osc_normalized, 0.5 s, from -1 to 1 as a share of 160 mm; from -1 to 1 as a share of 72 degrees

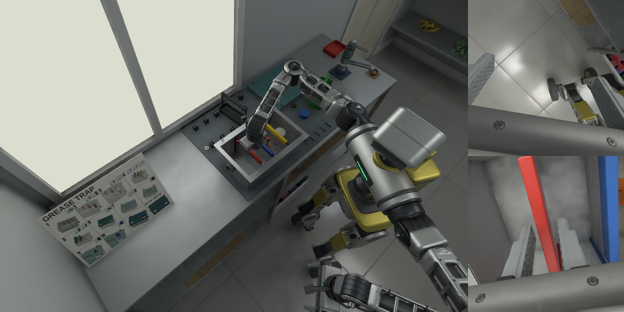R 412 -300 154, 5 -9 -99, -89 -46 0, 26. L 382 291 263, 24 -19 -95, -43 -90 7, 110. Base. Camera 647 329 1219, -13 -50 -86, -97 23 1

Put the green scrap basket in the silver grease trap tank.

[-0.176, -0.333, 0.200, 0.000, 0.000, 0.000, 0.52, 0.000, 0.000, 0.000, 0.000, 0.000, 0.000, -1.00, 0.000, 0.000, 0.000]
